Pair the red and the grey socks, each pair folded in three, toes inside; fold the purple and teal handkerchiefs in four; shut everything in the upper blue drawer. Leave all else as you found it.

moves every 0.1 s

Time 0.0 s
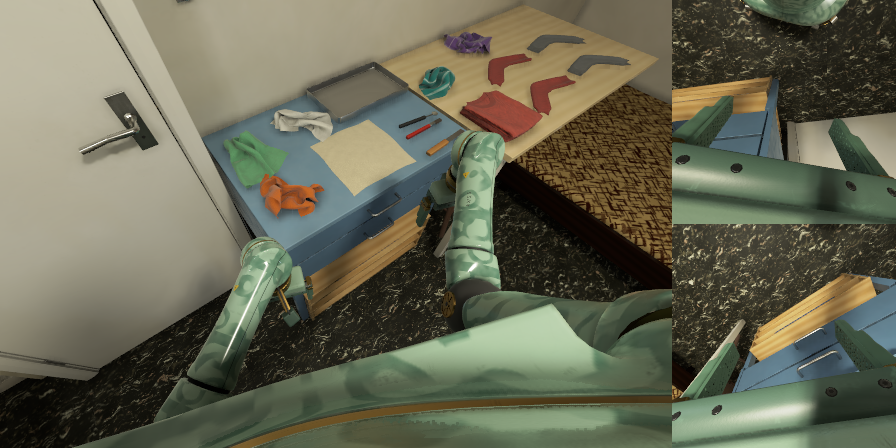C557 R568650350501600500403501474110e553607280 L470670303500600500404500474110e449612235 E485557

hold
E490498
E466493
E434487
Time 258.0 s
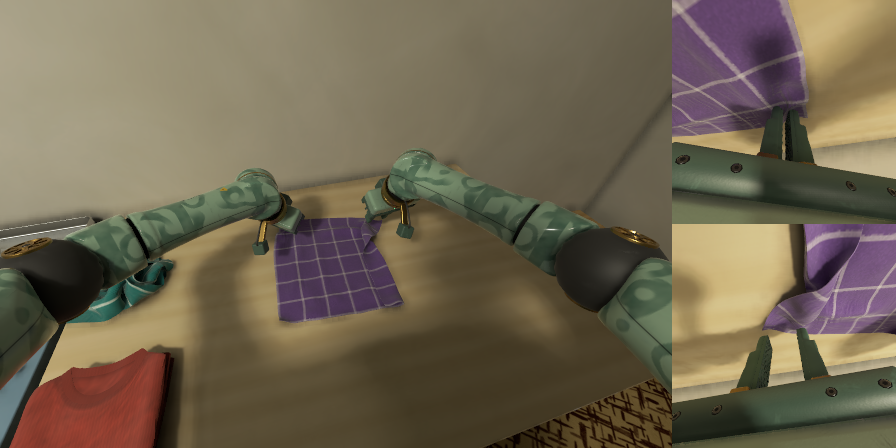C541 R526617386481586547407500462030e575562299 L472624384511585552409488539006e423565298 E500542

L497503500500500500506
L496503501500500500511
L497503501
L497503501500500501506
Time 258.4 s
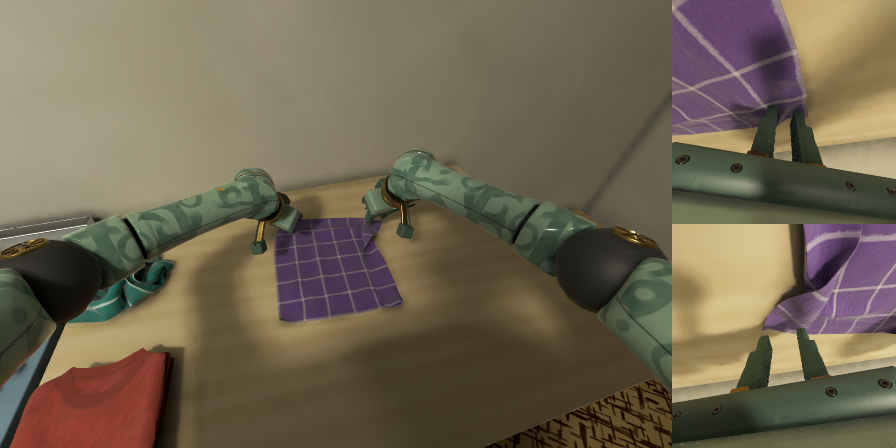C541 R526617386481586547407500462030e575562299 L471623384511584552409488539023e422565298 E500542

L496503501
L496504501499500501505
L495504501
L496503500
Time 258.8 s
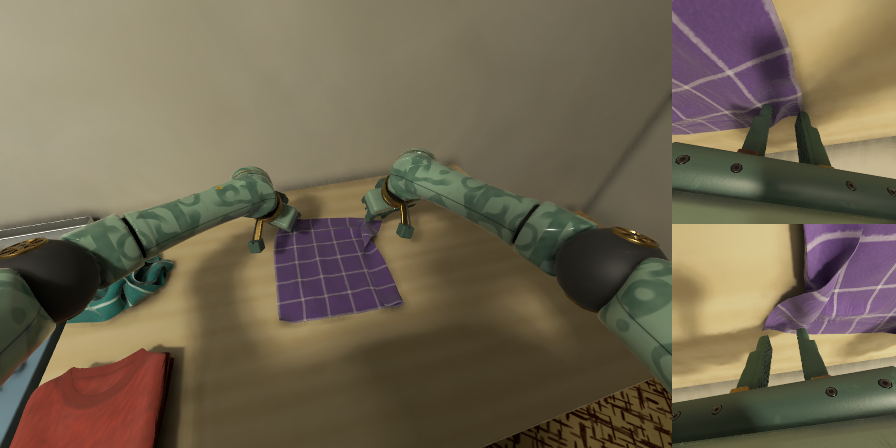C541 R526617386481586547407500462030e575562299 L470623385511585552409488539028e422565298 E500542

L497498499
L498492498
L500486498
R500499499500500500495 L502485496e495489501
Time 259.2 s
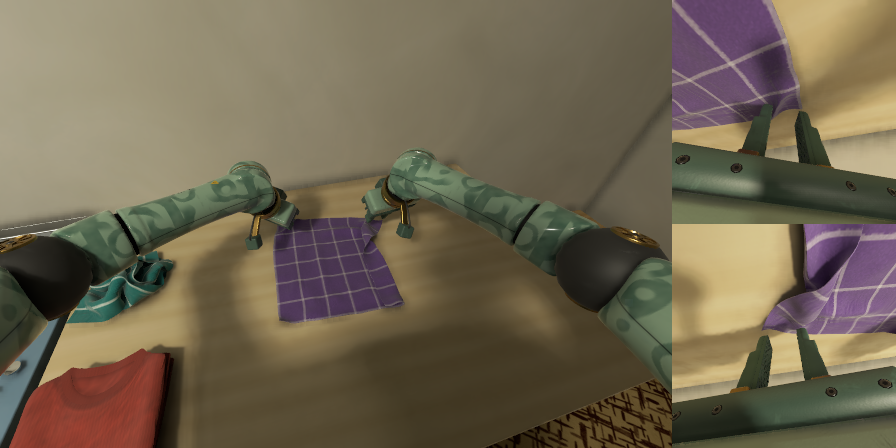C541 R526617385481586547407500462030e575562299 L469619384511585552409488539028e420564298 E500542

R497498496498503500500 L502491491499505500500e492493500
R493497492497506499496 L502497487497511501500
R490496491498507499500 L502499485496514501500
R491495491498508499497 L503499485496514502500
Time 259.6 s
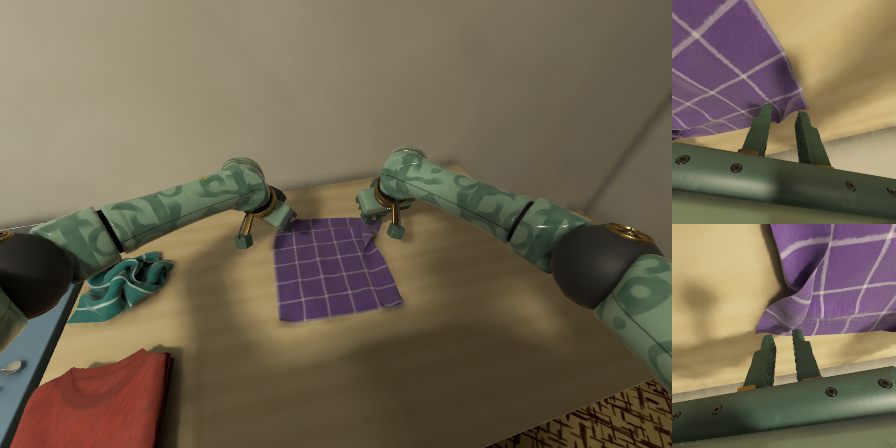C541 R523616383486588545404500471017e574561299 L470618378517587546416488554028e416562297 E500542

R492496491497507499500 L503500485496514502500
R492496491497507499496 L503500485496514501503
R491496491497507499500 L502500484496514501500
R491496491497507499497 L503499484496514501500
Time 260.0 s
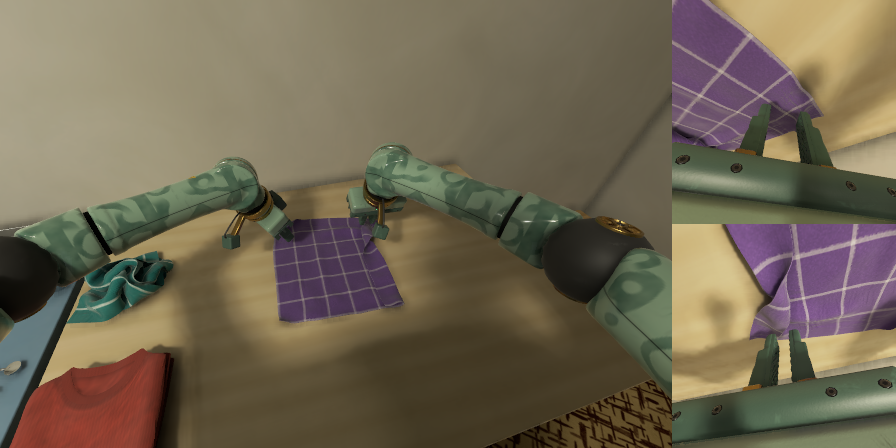C541 R519614379492590543402500481010e571560300 L472618372524590536430490571031e413562296 E500542

R491496491498507499500 L502499485496514501500
R492497491498507500500 L502500484496514502500
R492500492497507500500 L502500484496514502500
R493503493497507500497 L502499485496513501500
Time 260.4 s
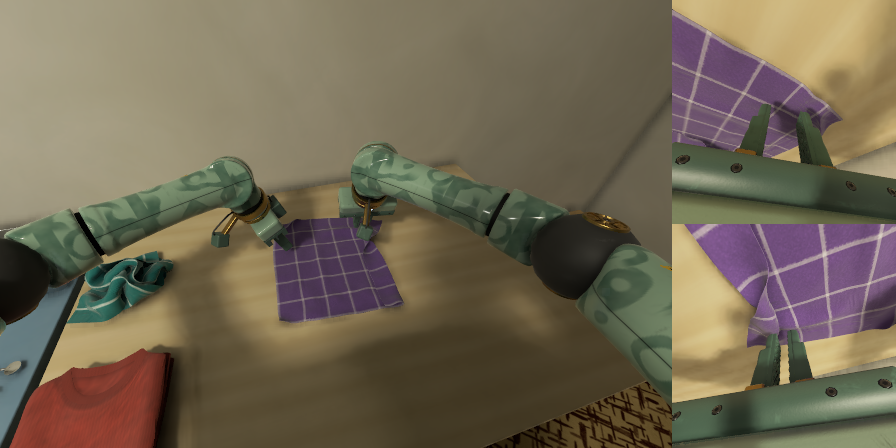C541 R516614376497592540400500492005e568559301 L472618365528592526447493585031e411562295 E500542

R493505493498507500500 L502500485496513501500
R493505493498507500500 L502500484497514502500
R494505493497507500500 L502499484497514502500
R493505493497506500495 L502499484496513501500
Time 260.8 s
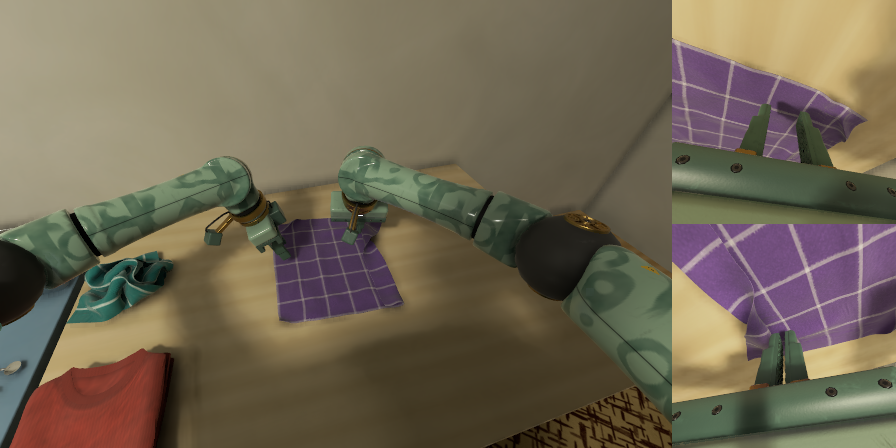C541 R513616373501593536400499503000e563559301 L473618358530594515466496594031e410562295 E500542

R493505493498506499500 L501499485496513501500
R494505494498506500500 L501499486496513501500
R497502496499504500500 L501499491497508501500
R499500498 L501500496499503501500
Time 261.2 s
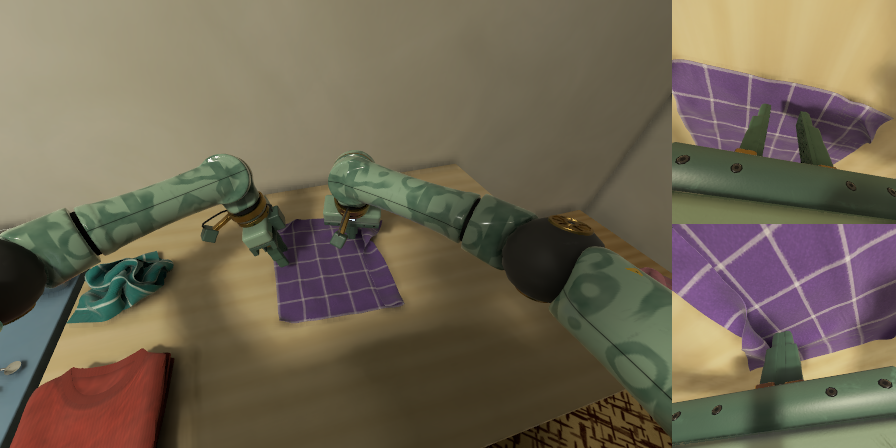C541 R511618371504594534401500510000e560560301 L474618354531595506481500598031e410562295 E500542

L500500499
hold
hold
hold
R501503500500495500500 L500508501
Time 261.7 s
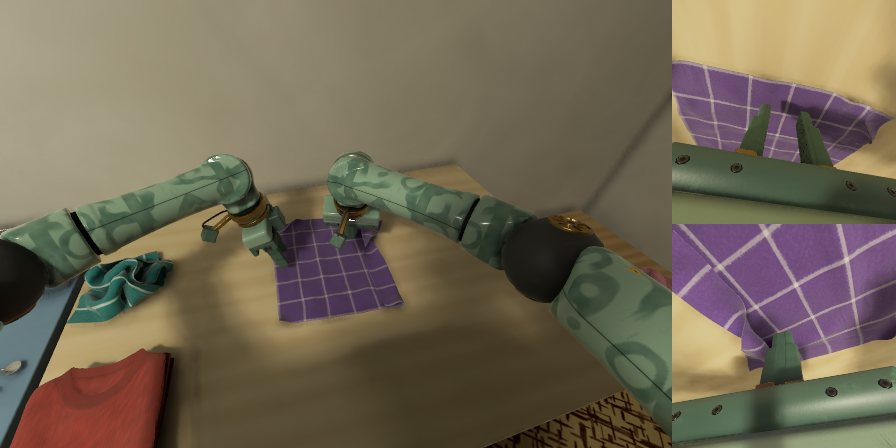C541 R511618371504594534401500510000e560560301 L474618354530595506481500598031e410562295 E500542

R501507500499490500500 L499516502
R501508500499489500500 L500513502
R500508500499489500500 L500507500
R500508499499489500500 L500504499
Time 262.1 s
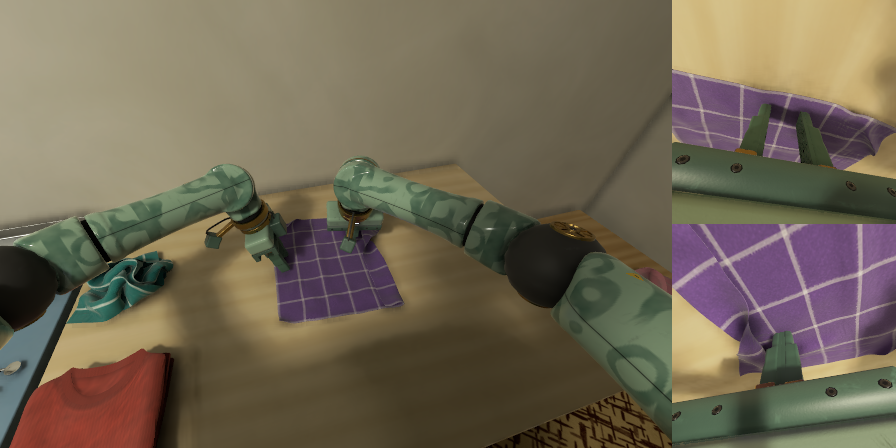C541 R511622371499594533400500494000e561562300 L473624354530595506481500598031e412564295 E500542

R501507499500489500500 L500504499
R507504499499488500500
R511501498498487500500
R513500498498487500500
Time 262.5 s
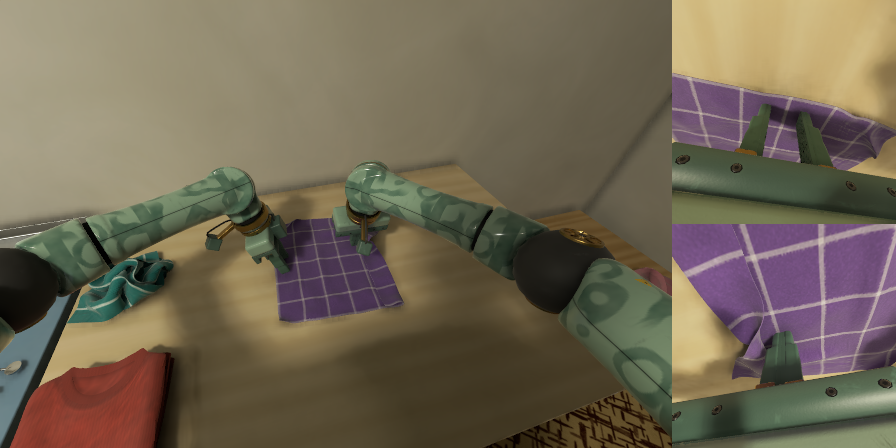C541 R514624371493595530403500476000e565564300 L473624354530595506481500598031e412565295 E500542

R513500498498487500500e513498500
R513500498498487499500e512497500
R513499498498488499500
R512500494497489499500
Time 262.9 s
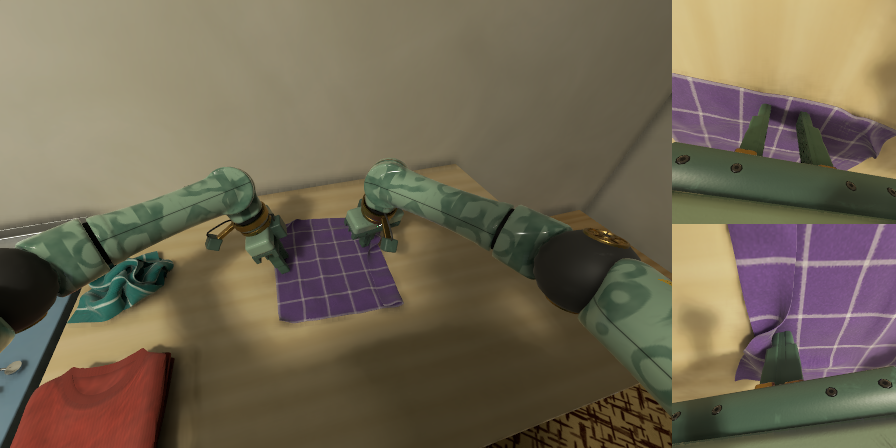C541 R519624370488596526409500458000e571564300 L473624354530595506481500598031e412565295 E500542

R511500490496490498500
R510500487496490498500
R510500488497490498500
R510500488497490498500
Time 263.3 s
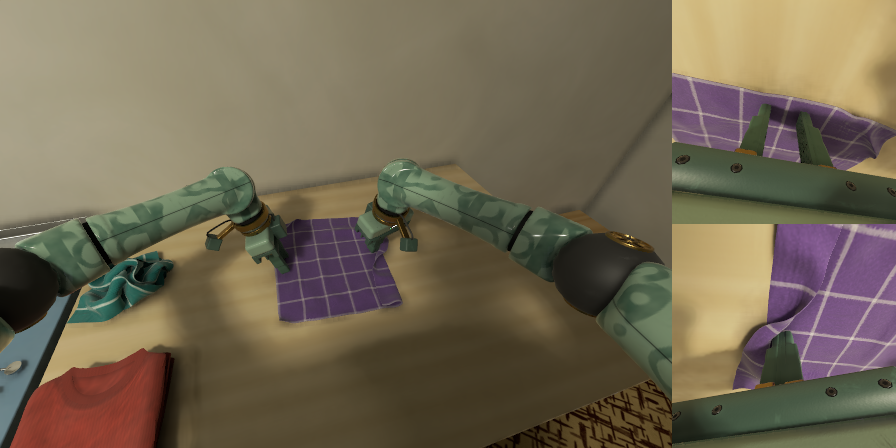C541 R524624365488597519417500444000e576564298 L473624354530595506481500598031e412565295 E500542

R510499488497491498500
R509499487497493498500
R507500486496496497500
R506501485496497497500
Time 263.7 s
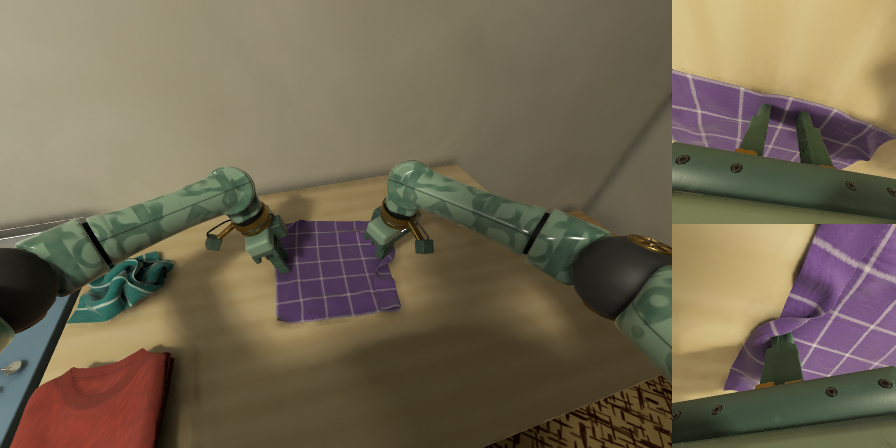C541 R528624359489599513424500435000e580564297 L473624354530595506481500598031e412565295 E500542

R506500485497497497500
R506500485497497497500
R506500486497498497500
R506500486496498498500
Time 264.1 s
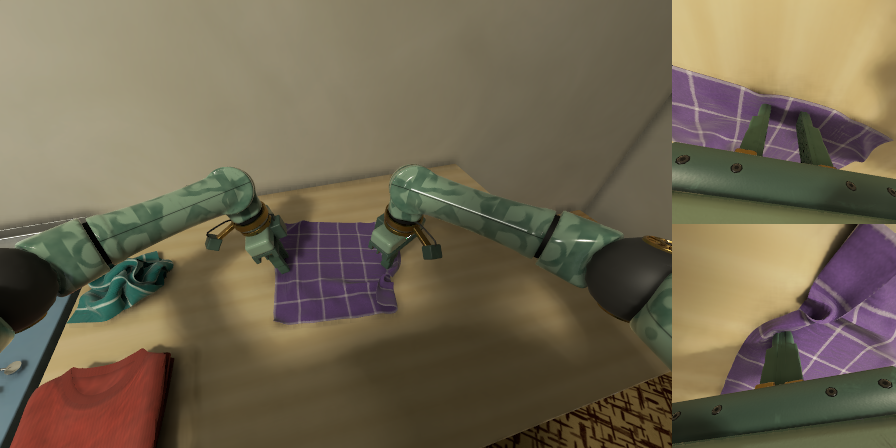C541 R530624353493599509426501432000e584564296 L473624354530595506481500598031e412565295 E500542

R506499486497497498500
R504499491498498498500
hold
L500502500
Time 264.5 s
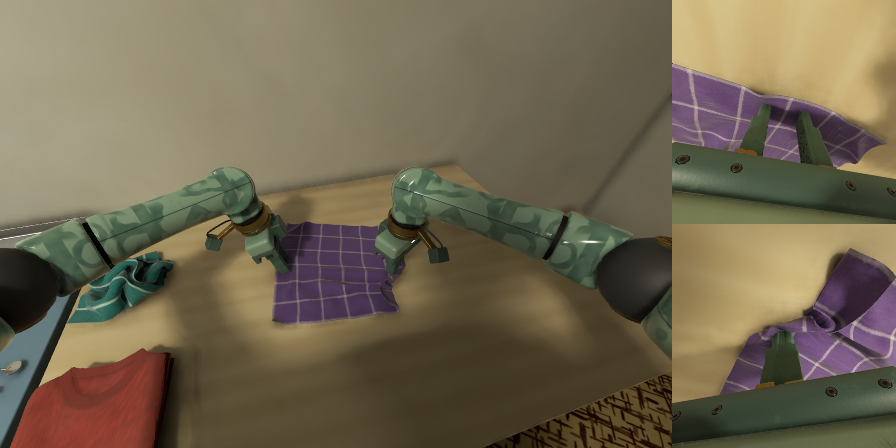C541 R532624349495600505428500430000e586563296 L473624354530595506481500598031e412565295 E500542

hold
hold
R499489500500499500500
R497478501500497500500
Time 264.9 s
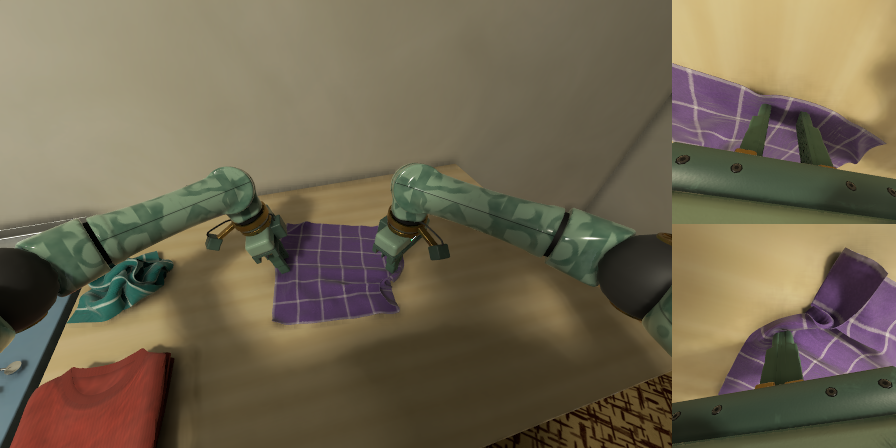C541 R532621349495600505429500429000e586562296 L473624355530595506481500598031e412565295 E500542

R497474501500496500500
R495476498500496500500
R488482487500493501500
R479489475501488502500
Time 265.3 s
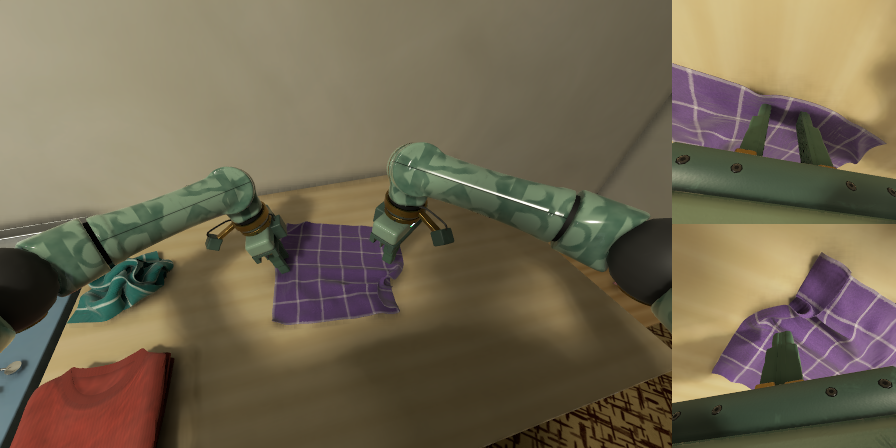C541 R527612346494600505437500423000e587557297 L473624355530595506481500598031e412565295 E500542

R475492468501486502500
R476495468501487502500
R484502471501486502500
R492509474501485503500
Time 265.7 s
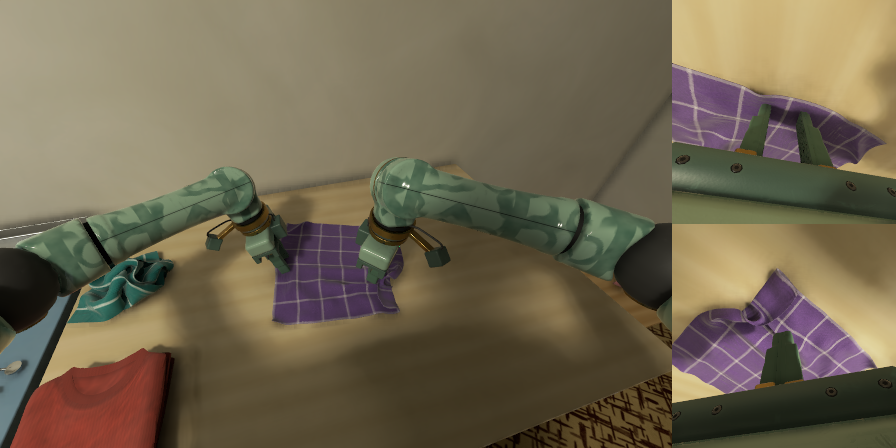C541 R519612332490599506455501411000e588558297 L473624355530595506481500598031e412565295 E500542

R496512475501485503500
R497513477500486503500
R500514485500489503500
R504514493501491504500
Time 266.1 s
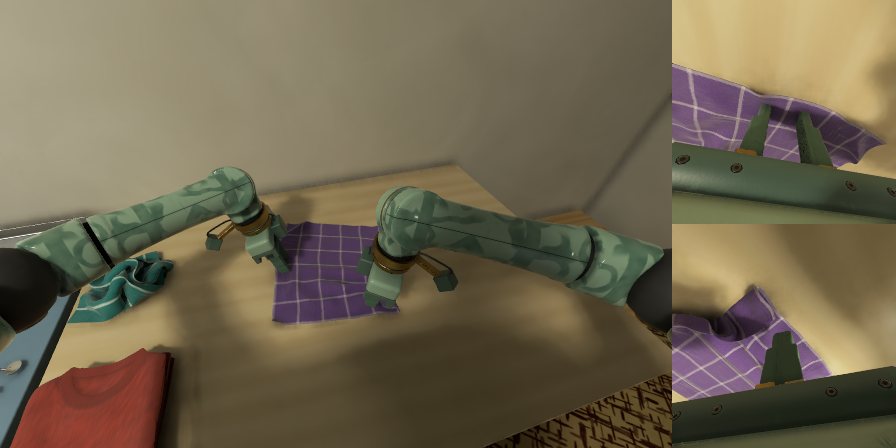C541 R518617325484599505473500404000e593564293 L473624355530595506481500598031e412565295 E500542

R505514497501492504500
R505513497500492503500
R511508498
R516503499500499501500
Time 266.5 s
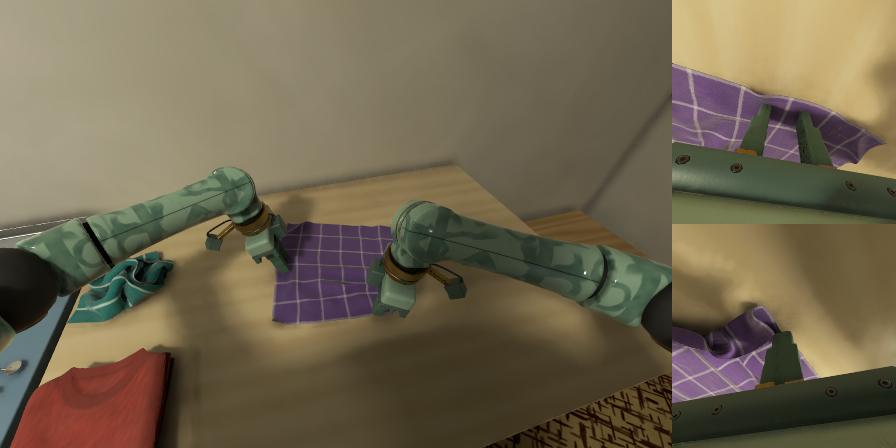C541 R522622324480598504481500402000e597569289 L473624355530595506481500598031e412565295 E500542

R519500500
R519500500
R518500500
R518500500
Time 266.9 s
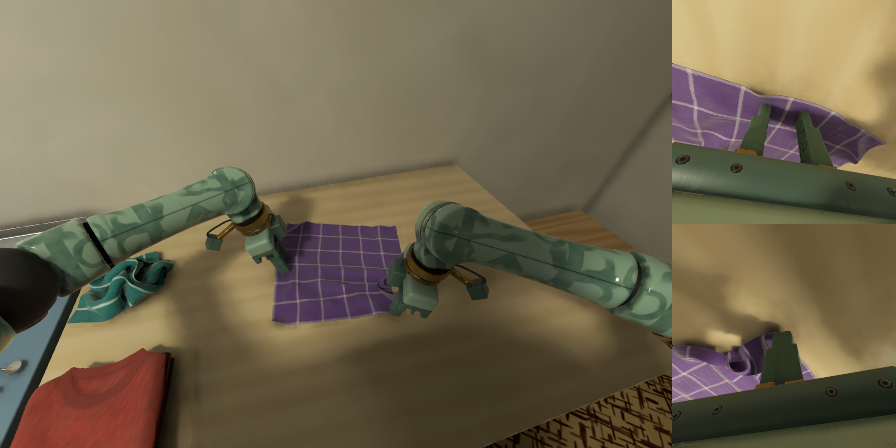C541 R530622324479598504481500402000e603568285 L473624355530595506481500598031e412565295 E500542

R514502499
R510504499
R508504499
R508504499
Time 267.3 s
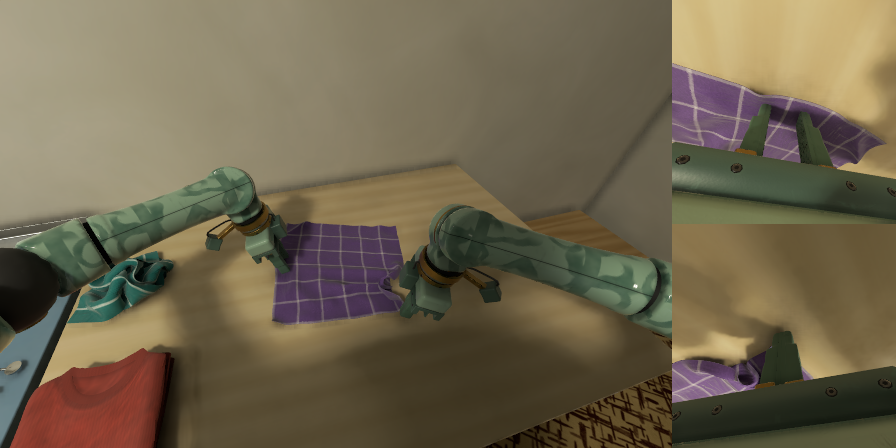C541 R535624323479598504481500402000e607568283 L473624355530595506481500598031e412565295 E500542

R508504499
R507503498
R505502494
R502501491
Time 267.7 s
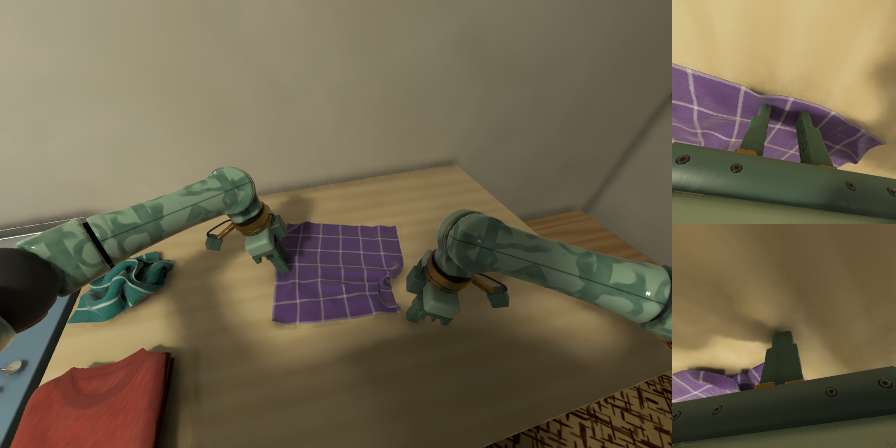C541 R538625322479598504481500402000e609569280 L473624355530595506481500598031e412565295 E500542

R501500489
R501500488
R501500488
R501500489
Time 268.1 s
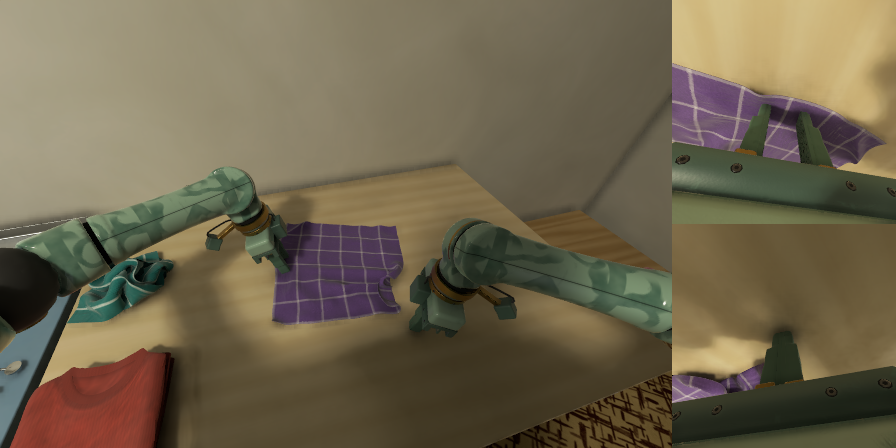C541 R538625316479598504481500402000e612569278 L473624355530595506481500598031e412565295 E500542

hold
R500500498
hold
hold
R500494498500505499510
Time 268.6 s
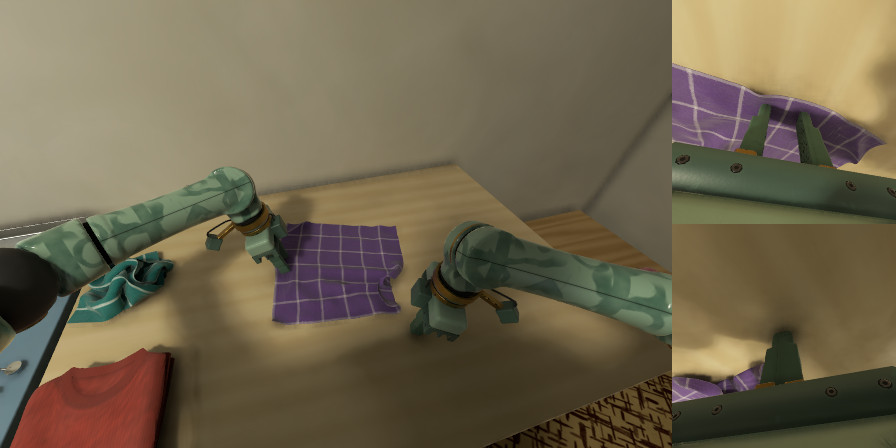C541 R538625315480598504480500402000e612569278 L473624355530595506481500598031e412565295 E500542

R501488497500511499508
R501486497500513498500
R501486497499513498504
R500486497499513499500
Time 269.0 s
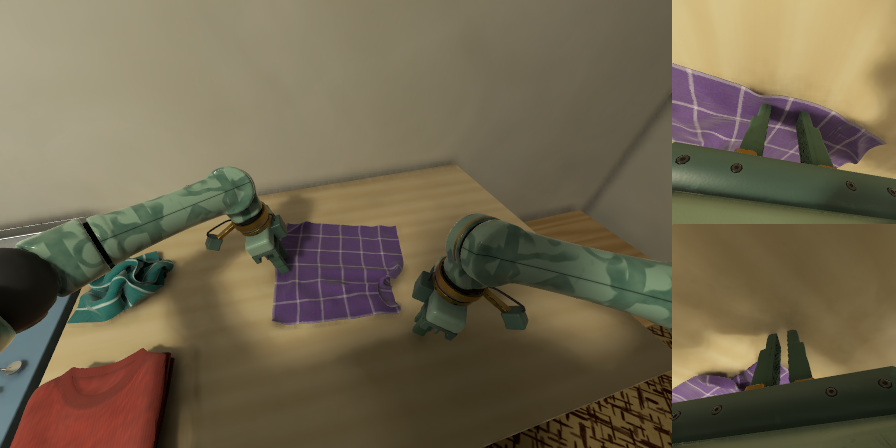C541 R538619314483598507461500408010e613565279 L473624355530595506481500598031e412565295 E500542

R500486498499513499506
R498489501499514498500
R496492504499515498506
R495493506498516499500
